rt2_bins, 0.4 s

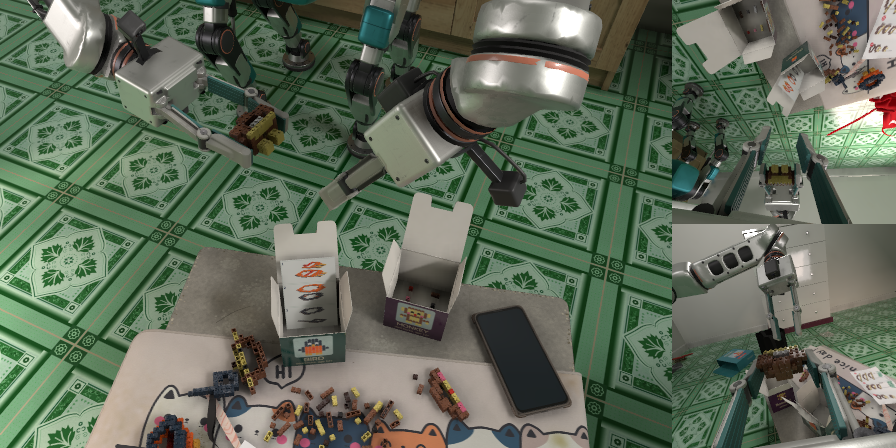R 681 229 305, 13 98 -15, 99 -13 0, 62. L 711 368 307, -10 -56 -82, 94 -32 10, 42. Camera 1101 532 748, -58 -27 -77, -42 91 -1

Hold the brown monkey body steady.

0 128 128 128 116 130 129 154 139 162 108 176 108 111 181
